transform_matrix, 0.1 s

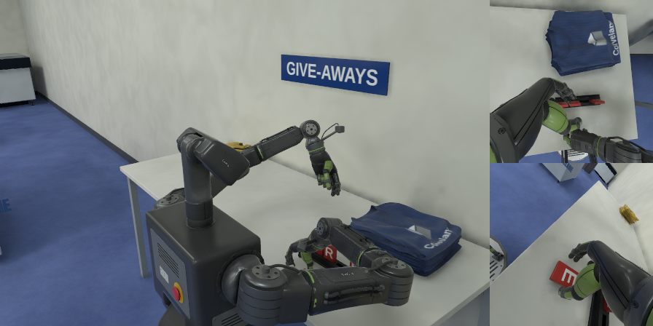R 413 91 40, 1 2 -100, -9 100 1, 66, tips 15 6 124, 24 87 125, 6 87 125, -10 40 66, -22 39 60. L 593 136 268, -41 -63 -66, -74 -19 64, 40, tips 15 -19 124, 24 -74 126, 6 -74 125, -10 -40 66, -21 -39 60. Base. Camera -341 -766 828, 51 79 -34, 83 -55 -3
right matrix: -0.995 -0.095 0.013 0.413 -0.095 0.995 0.015 0.091 -0.014 0.014 -1.000 0.040; gripper: 0.066; thumb: 0.015 0.006 0.124; index: 0.024 0.087 0.125; middle: 0.006 0.087 0.125; ring: -0.010 0.040 0.066; little: -0.022 0.039 0.060
left matrix: 0.533 -0.740 -0.410 0.593 -0.752 -0.192 -0.631 0.136 0.388 0.645 -0.658 0.268; gripper: 0.040; thumb: 0.015 -0.019 0.124; index: 0.024 -0.074 0.126; middle: 0.006 -0.074 0.125; ring: -0.010 -0.040 0.066; little: -0.021 -0.039 0.060
base: 0.000 0.000 0.000

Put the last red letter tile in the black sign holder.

right matrix: -0.995 -0.095 0.013 0.413 -0.095 0.995 0.015 0.091 -0.014 0.013 -1.000 0.036; index: 0.023 0.088 0.125; ring: -0.010 0.040 0.065; little: -0.021 0.039 0.059
left matrix: 0.533 -0.740 -0.411 0.593 -0.752 -0.192 -0.631 0.136 0.388 0.645 -0.658 0.268; thumb: 0.015 -0.020 0.124; index: 0.023 -0.074 0.126; middle: 0.006 -0.073 0.125; little: -0.021 -0.039 0.059
